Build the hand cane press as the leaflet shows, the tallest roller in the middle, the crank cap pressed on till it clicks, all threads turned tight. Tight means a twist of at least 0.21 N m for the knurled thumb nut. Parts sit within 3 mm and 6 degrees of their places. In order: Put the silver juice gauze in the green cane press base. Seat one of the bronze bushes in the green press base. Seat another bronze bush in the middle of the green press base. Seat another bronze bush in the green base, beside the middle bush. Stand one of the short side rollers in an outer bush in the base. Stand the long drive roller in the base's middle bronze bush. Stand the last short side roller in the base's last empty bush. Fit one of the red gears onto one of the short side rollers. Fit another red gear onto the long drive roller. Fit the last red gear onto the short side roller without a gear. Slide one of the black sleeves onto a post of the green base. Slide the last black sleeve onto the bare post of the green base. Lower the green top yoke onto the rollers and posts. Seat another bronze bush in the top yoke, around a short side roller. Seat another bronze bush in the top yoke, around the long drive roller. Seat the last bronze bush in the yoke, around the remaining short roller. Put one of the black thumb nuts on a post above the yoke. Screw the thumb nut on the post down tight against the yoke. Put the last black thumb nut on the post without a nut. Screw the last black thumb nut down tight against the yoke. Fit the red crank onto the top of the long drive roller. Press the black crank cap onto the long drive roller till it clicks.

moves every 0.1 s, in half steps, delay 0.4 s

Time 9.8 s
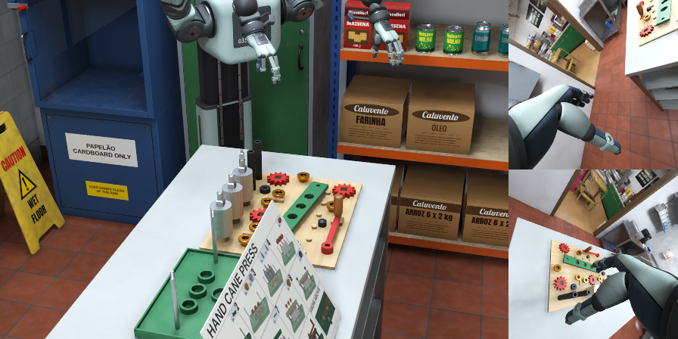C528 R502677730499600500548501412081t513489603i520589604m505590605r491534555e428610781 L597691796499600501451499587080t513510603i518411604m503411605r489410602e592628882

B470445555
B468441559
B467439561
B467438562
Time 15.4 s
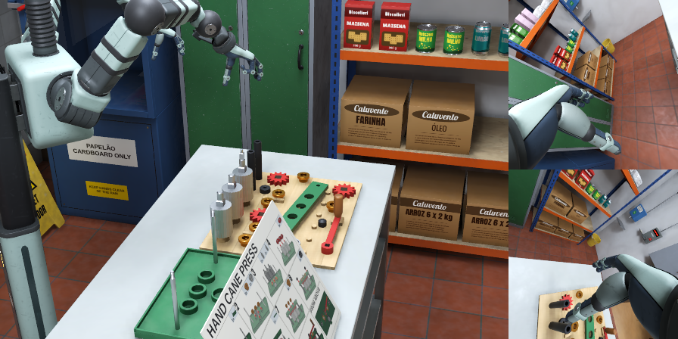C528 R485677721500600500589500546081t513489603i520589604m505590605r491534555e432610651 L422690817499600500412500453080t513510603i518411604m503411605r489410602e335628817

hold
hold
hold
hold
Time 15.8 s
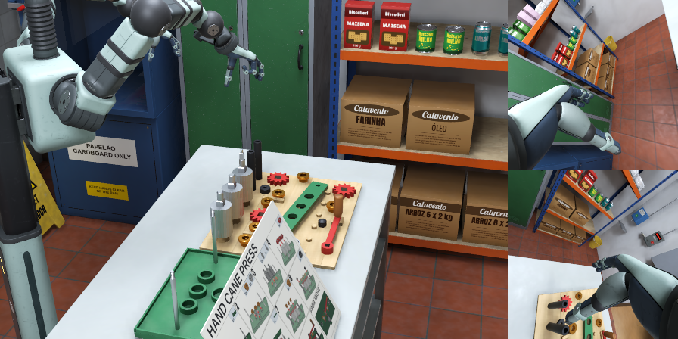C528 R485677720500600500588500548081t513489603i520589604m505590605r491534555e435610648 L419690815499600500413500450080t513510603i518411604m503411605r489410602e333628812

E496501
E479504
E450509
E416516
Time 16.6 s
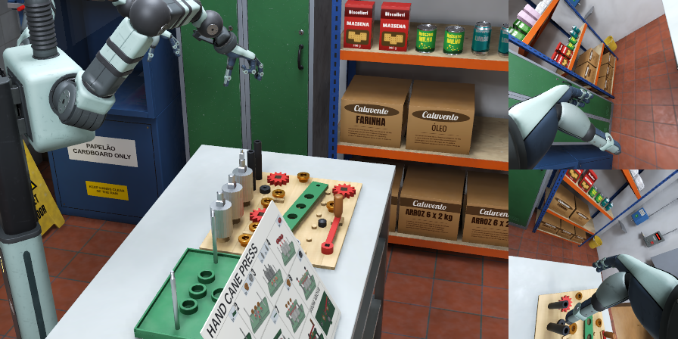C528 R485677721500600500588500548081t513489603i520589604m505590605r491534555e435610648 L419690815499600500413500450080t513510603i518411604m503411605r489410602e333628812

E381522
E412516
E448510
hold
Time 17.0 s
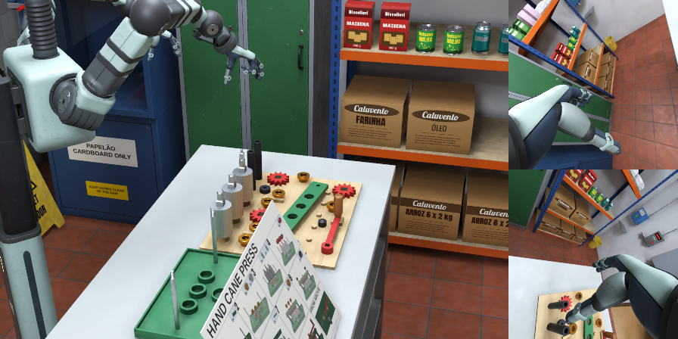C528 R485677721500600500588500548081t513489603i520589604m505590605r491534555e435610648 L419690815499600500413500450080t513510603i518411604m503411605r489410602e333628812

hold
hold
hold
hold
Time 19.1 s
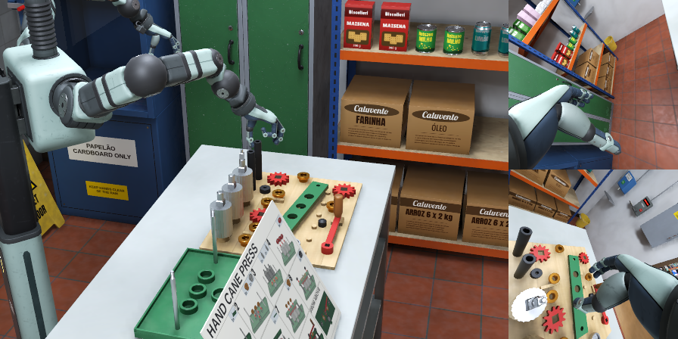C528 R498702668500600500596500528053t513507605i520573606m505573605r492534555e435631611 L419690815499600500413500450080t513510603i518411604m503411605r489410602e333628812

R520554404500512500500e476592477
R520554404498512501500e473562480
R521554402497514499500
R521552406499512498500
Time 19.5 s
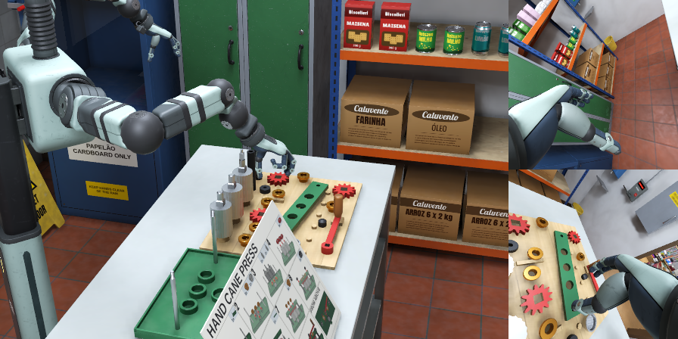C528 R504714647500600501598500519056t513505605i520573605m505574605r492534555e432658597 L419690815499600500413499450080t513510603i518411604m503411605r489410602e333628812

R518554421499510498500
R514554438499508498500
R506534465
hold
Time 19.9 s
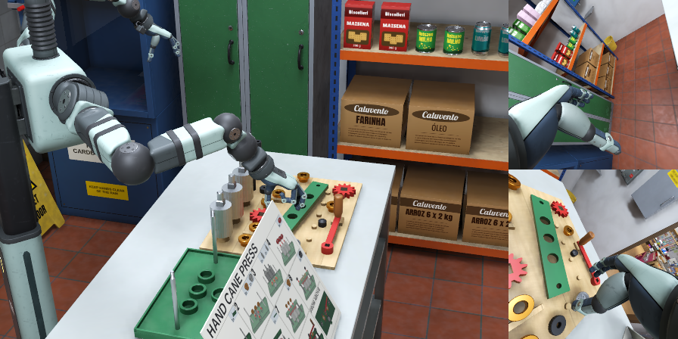C528 R509726627499600500600501509056t513505605i520573605m505574605r492534555e426674593 L419690815499600500413499450080t513510603i518411604m503411605r489410602e333628812

hold
hold
hold
hold
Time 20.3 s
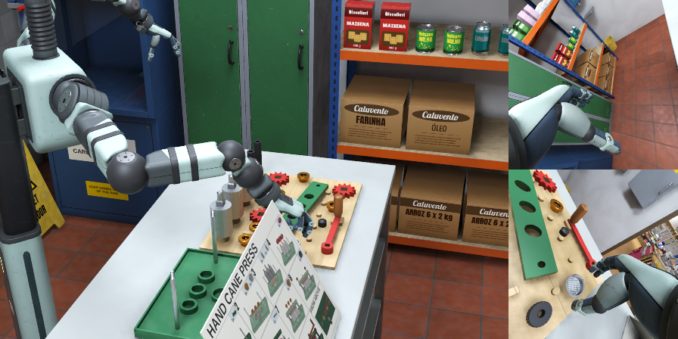C528 R512735615500600500600500505056t513505605i520573605m505574605r492534555e423678592 L420690815499600500413500450080t513510603i518411604m503411605r489410602e333628812

hold
R495496503
hold
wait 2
R502518504501502502500
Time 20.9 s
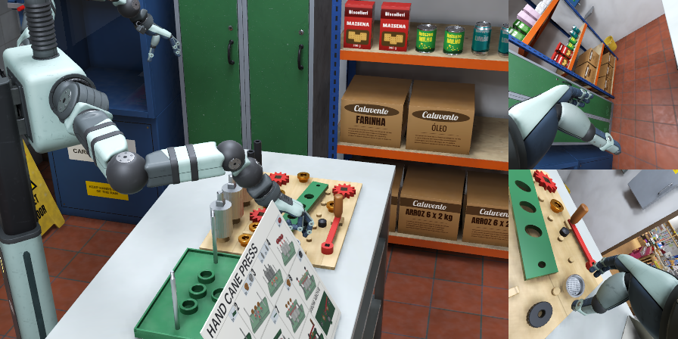C528 R512735616500600500600500505056t513505605i520573605m505574605r492534555e423679592 L419690815499600500413500450080t513510603i518411604m503411605r489410602e333628812

R507536508
R504540507
R499532503
R496516500
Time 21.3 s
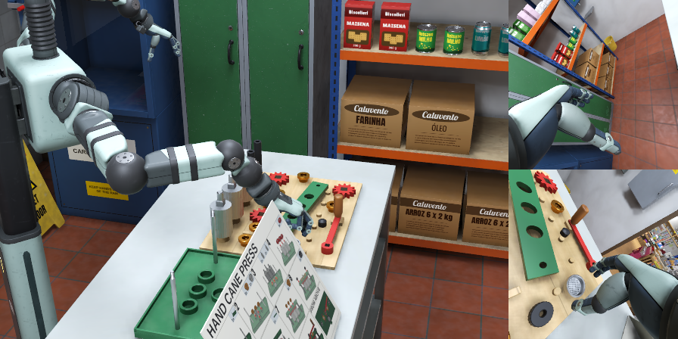C528 R511735616500600500600500505056t513505605i520573605m505574605r492534555e423679592 L419690815499600500413500450080t513510603i518411604m503411605r489410602e333628812

hold
R497498499
Rt500501500i500499500m500498500
Rt500504500i500496500m500495500
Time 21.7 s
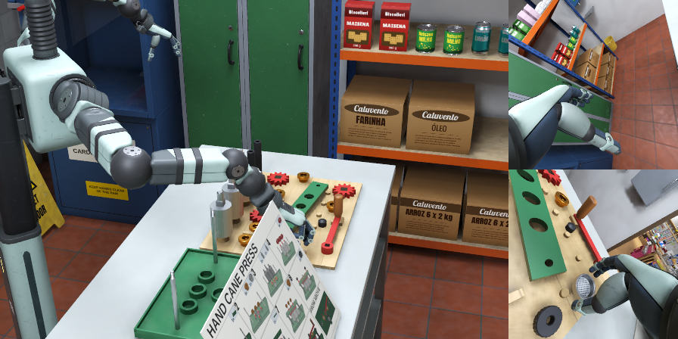C528 R513743617499600500600501504056t513505605i520573605m505574605r492534555e426676593 L420690815499600500413499450080t513510603i518411604m503411605r489410602e333628812

hold
Rt500504500i500496500m500495500
Rt500504500i500495500m500495500
Rt500504500m500495500
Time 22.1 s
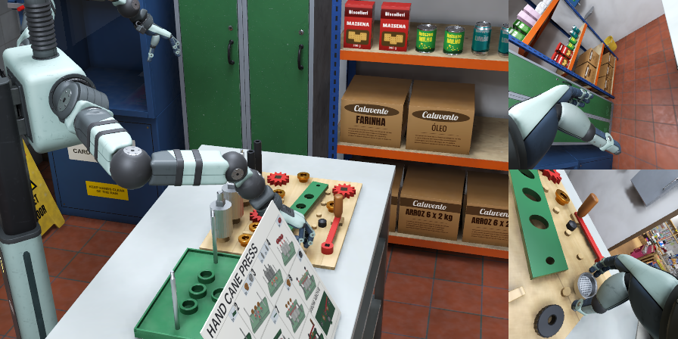C528 R512744617499600500600501504056t513505605i520573605m505574605r492534555e426676593 L419690815499600500413500450080t513510603i518411604m503411605r489410602e333628812

Rt500504500i500495500m500495500
Rt500504500i500495500m500495500
Rt500504500i500495500m500495500
Rt500500499i500499500m500499500
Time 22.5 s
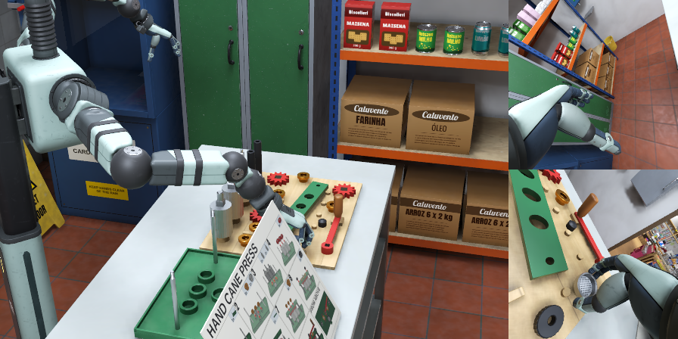C528 R513744617499600500600501504046t513509605i520568605m505568605r492534555e426676593 L419690815499600500413499450080t513510603i518411604m503411605r489410602e333628812

Rt500507499i500497499m500498499r500500499
Rt501515498i500495499m500495498r500500497
Rt501519497i499492498m500493497
Rt501517497m500493498
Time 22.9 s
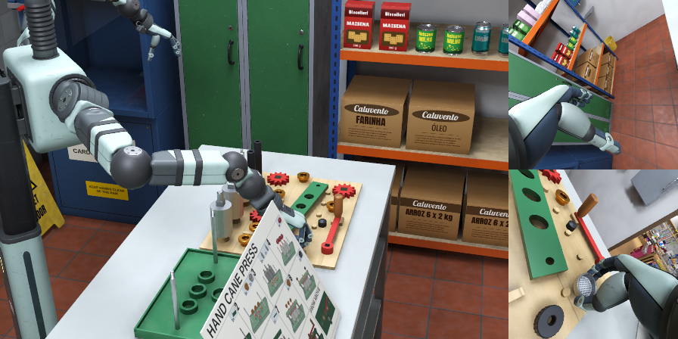C528 R513744617499600500600501504039t513511605i520564606m505563605r492534555e426676593 L419690815499600500413500450080t513510603i518411604m503411605r489410602e333628812

Rt501518497i499490498m500491498r500500498
R496496502r500500498
Rr500500498
Rr500500498
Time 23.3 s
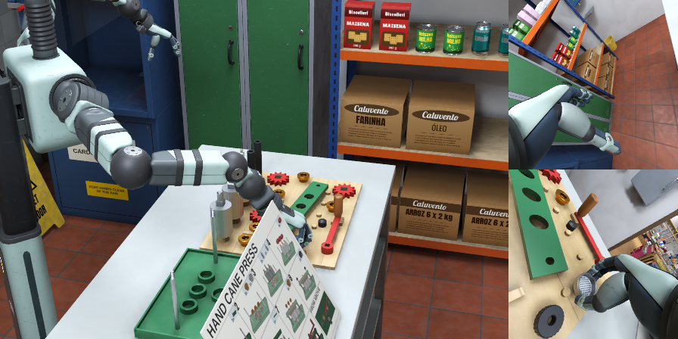C528 R513744617499600500600501504037t513513604i520563605m505562605r492534553e426676593 L419690815499600500413500450080t513510603i518411604m503411605r489410602e333628812

hold
R497476499t502518497r500501498
R497440499
R496414500
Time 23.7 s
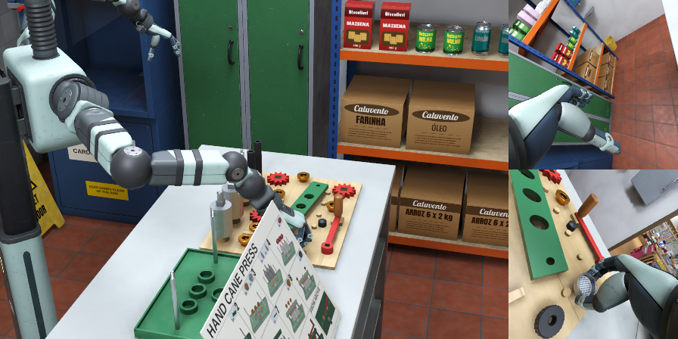C528 R512744617499600500600501504037t513513604i520563605m505562605r492534551e426676593 L419690815499600500413500450080t513510603i518411604m503411605r489410602e333628812

R496406500r500501498
R496404502
R496404502
R496406500498500501500
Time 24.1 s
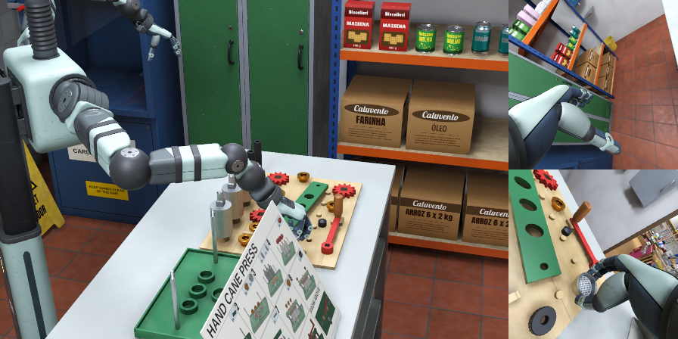C528 R513736617500600501600500504037t513513605i520563605m505562605r492535549e425677592 L419690815499600500413499450080t513510603i518411604m503411605r489410602e333628812

R497406499
R498406501
R496406502499502498500
R495420498499506494500
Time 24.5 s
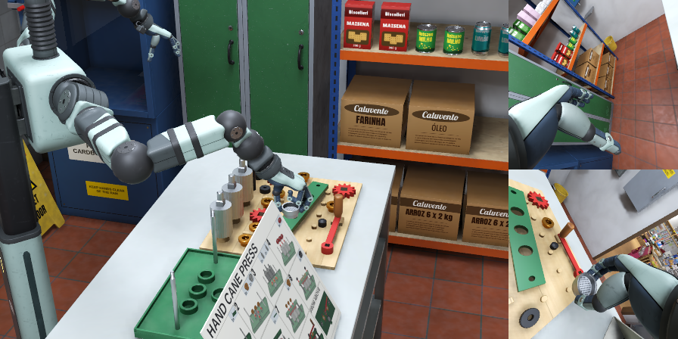C528 R512716617500600501600500504037t513513605i520563605m505562605r492536547e426673593 L419690815499600500413499450080t513510603i518411604m503411605r489410602e333628812

R493444495498510485500
R491464491497516479500e484518488 Le504500500
R489476488496520472500e475526484
R487486484494524469500e468528479
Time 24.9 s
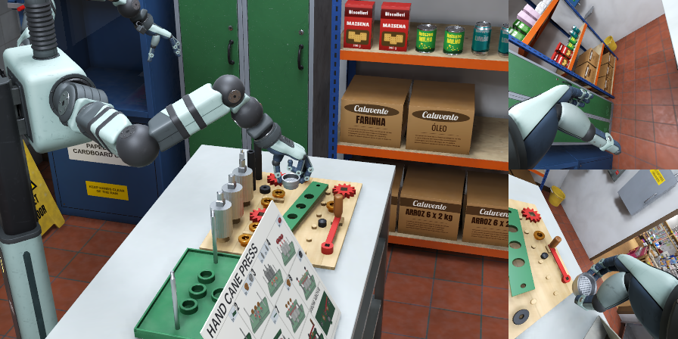C528 R513697617501600500600499503037t513513605i520563605m505562605r492536547e430664595 L419690815499600500413499450080t513510603i518411604m503411605r489410602e333628812

R489490488496524468500
R491496496494522469500
R493498513496520468500
R498502533496514468500
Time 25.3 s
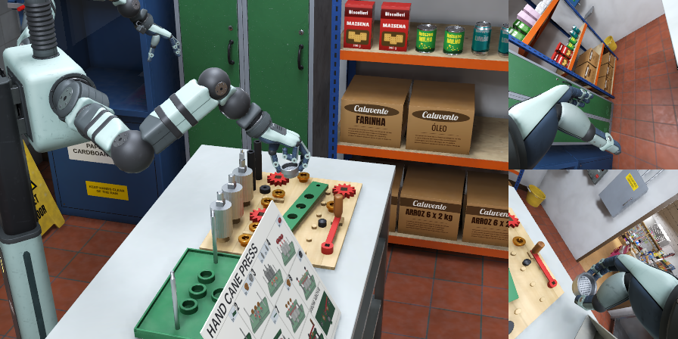C528 R512690615517598496598483491037t513513605i520563605m505562605r492536547e427667593 L419690815499600500413499450080t513510603i518411604m503411605r489410602e333628812

R504500566497502474500
R509500595499492482500
R513498610500482491500
R515498610501478497500
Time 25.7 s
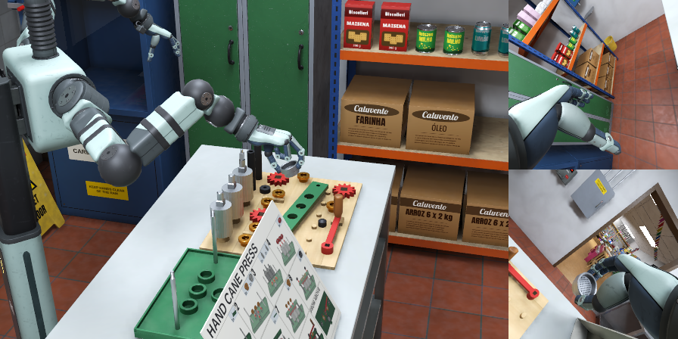C528 R511689615538592489589460478037t513513605i520563605m505562605r492536547e420673590 L419690815499600500413500450080t513510603i518411604m503411605r489410602e333628812

R516496608502476499500
R515498606500476500500
R515498606500476500500
R515496606500476500500
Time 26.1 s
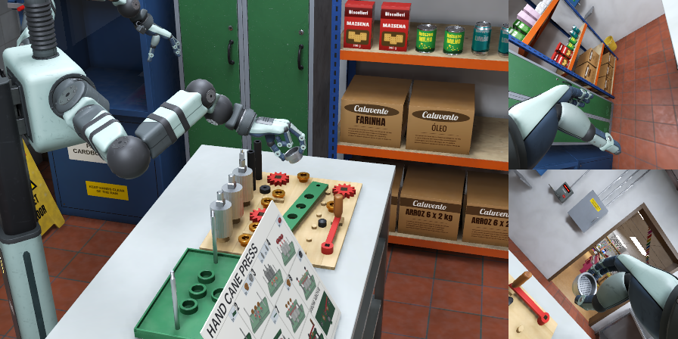C528 R515690635549587491585450485037t513513605i520563605m505562605r492536547e425669592 L419690815499600500413499450080t513510603i518411604m503411605r489410602e333628812

R513498607500474500500
R512498608500474500500
R507498608500476504500
R498496608498476508500
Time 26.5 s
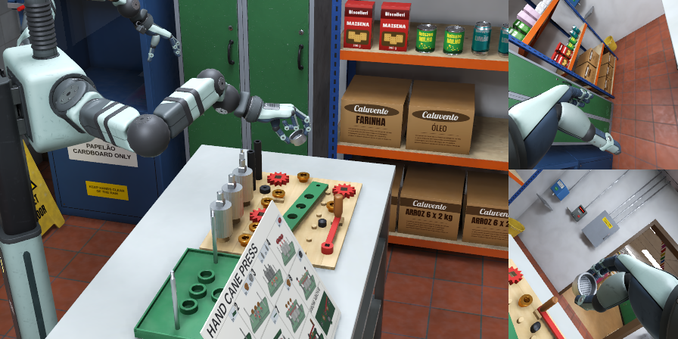C528 R519689658550587500587450499037t513513605i520563605m505562605r492536547e435661599 L419690815499600500413500450080t513510603i518411604m503411605r489410602e333628812

R485494604495476516500
R473496600492476523500t503518497r500501500
R463494591489478526500e530466575
R458496580489480529500
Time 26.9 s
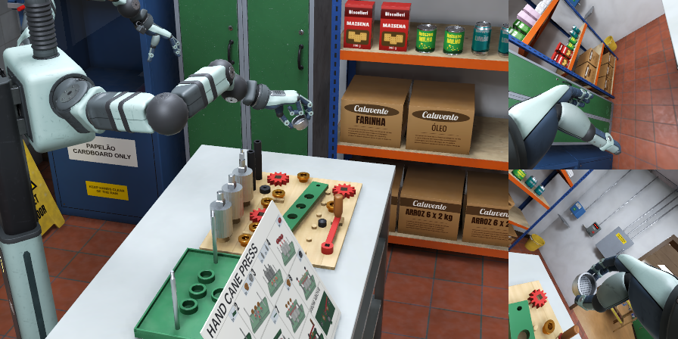C528 R521690682547588508587453515037t513513605i520563605m505562605r492536547e445653610 L419690815499600500413500450080t513510603i518411604m503411605r489410602e333628812

R453498572488482532500
R450496566488482532500
R451494564488482532500
R453496560489484529500
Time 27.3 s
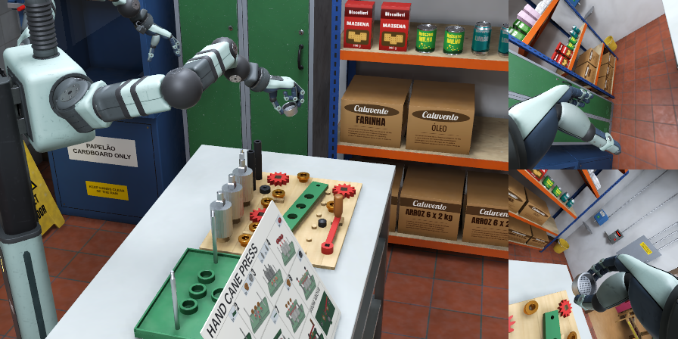C528 R515689702529595509589469533037t514513605i520563605m505562605r492536547e452645626 L419690815499600500413500450080t513510603i518411604m503411605r489410602e333628812

R471498539492490518500
R489498513t500518497
hold
hold
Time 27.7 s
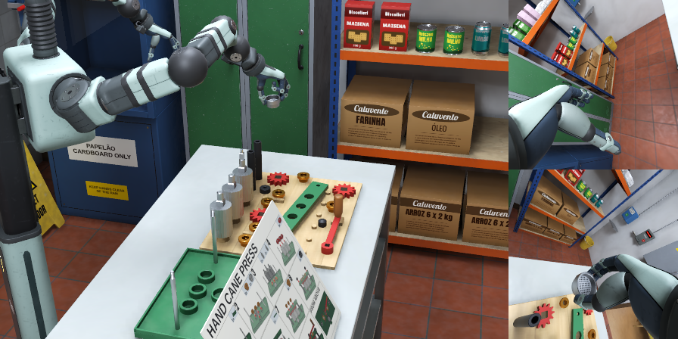C528 R505689717505600503588494546037t515513605i520563605m505561605r492537547e455638641 L419690815499600500413500450080t513510603i518411604m503411605r489410602e333628812

hold
hold
R499500498
hold
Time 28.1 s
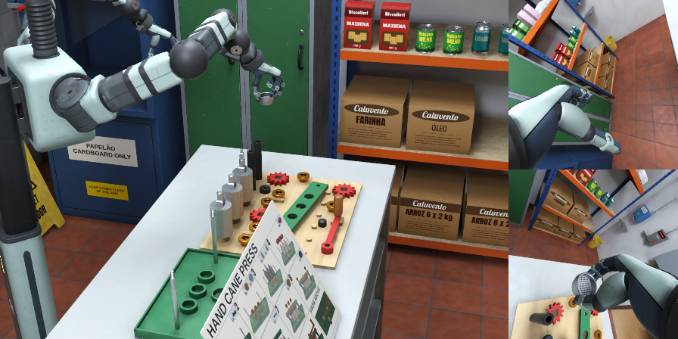C528 R502689720500600500587500549037t514513605i520563605m505561605r492537547e455636647 L419690815499600500413500450080t513510603i518411604m503411605r489410602e333628812

R500500496
hold
hold
hold
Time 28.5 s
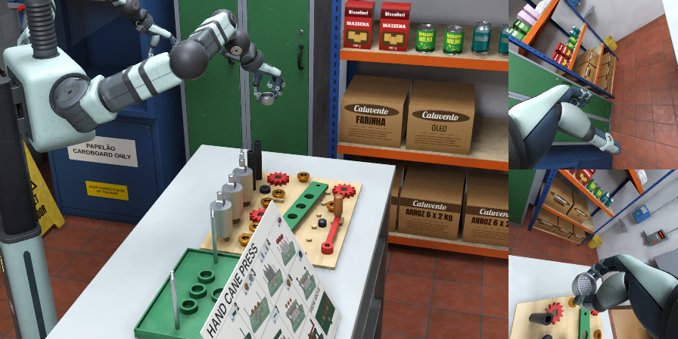C528 R502689720500600500587500549037t514513605i520563605m505562605r492537547e455636647 L419690815499600500413500450080t513510603i518411604m503411605r489410602e333628812

hold
Re489480506
Re481462506
Re476456511
R496498500e476456515
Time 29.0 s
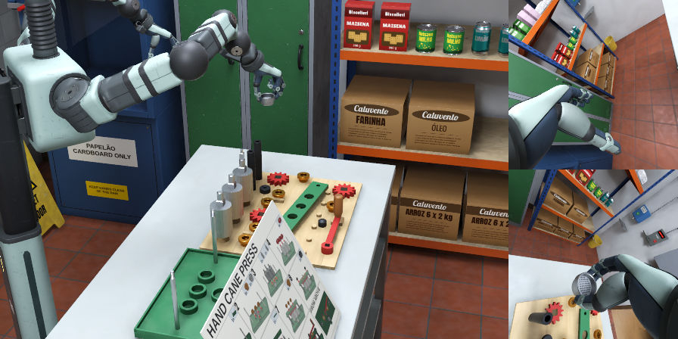C528 R502689720500600500587500549037t514513605i520563605m505562605r492537547e455636646 L419690815499600500413500450080t513510603i518411604m503411605r489410602e333628812

Re476458518
Re475460521
Re474462523
Re473464526
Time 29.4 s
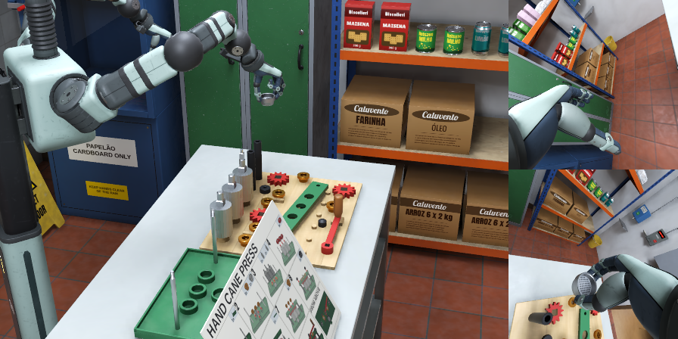C528 R502689720500600500587500549037t514513605i520563605m505562605r492537547e451629647 L419690815499600500413500450080t513510603i518411604m503411605r489410602e333628812

Re471464530
Re470468533
Re479478528
R498500496
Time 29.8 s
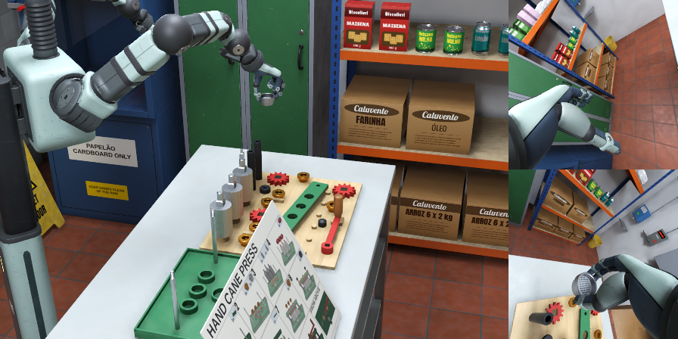C528 R502690720500600500587500549037t514513605i520563605m505562605r492537547e446620651 L419690815499600500413499450080t513510603i518411604m503411605r489410602e333628812

hold
hold
hold
R503508455500514500500
